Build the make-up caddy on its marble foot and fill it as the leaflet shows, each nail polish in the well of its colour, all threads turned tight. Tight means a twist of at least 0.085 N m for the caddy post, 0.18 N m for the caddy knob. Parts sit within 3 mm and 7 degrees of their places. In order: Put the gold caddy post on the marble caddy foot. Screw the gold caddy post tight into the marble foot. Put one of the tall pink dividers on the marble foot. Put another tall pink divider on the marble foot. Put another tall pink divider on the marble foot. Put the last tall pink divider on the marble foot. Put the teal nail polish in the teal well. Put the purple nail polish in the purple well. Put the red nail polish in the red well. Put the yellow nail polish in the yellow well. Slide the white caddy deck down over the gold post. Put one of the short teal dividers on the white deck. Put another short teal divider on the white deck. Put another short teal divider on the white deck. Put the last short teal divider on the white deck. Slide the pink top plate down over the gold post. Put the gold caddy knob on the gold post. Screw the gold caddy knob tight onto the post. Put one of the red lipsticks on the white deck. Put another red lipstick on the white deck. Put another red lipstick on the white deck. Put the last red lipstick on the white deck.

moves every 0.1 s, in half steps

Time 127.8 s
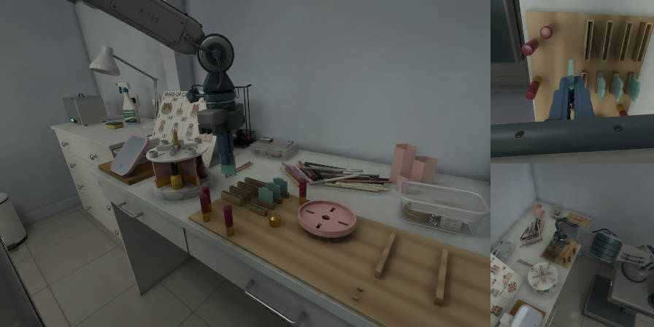C522 R484550382500600500553499585004e409449360

R405462532500476500500e428466469
R404466535500476500500
R405470539500476500500
R406472543498476501500
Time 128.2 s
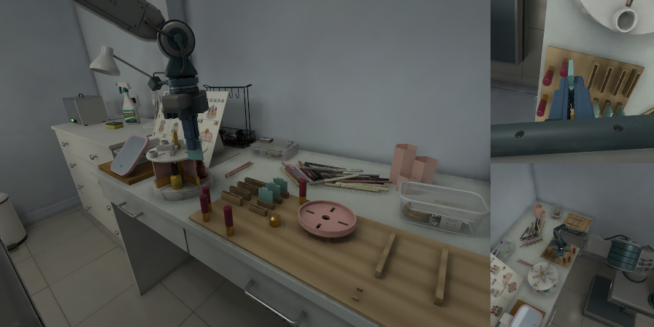C522 R466543388501600500539499592004e394442353

R407476548498476501500e444490476
R410478554500476500500e448498481
R414480563500474500500e459504487
R422482572500474500500e470512499
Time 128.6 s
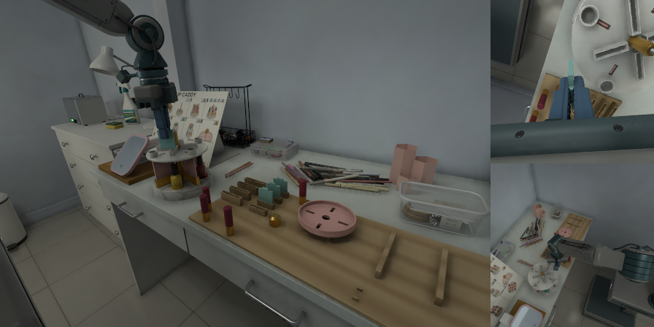C522 R445537400501600500519500598004e384441349

R438488582500476500500e484522516
R458496591501476502500e501534533
R479510585501478502500
R497524562501486502500
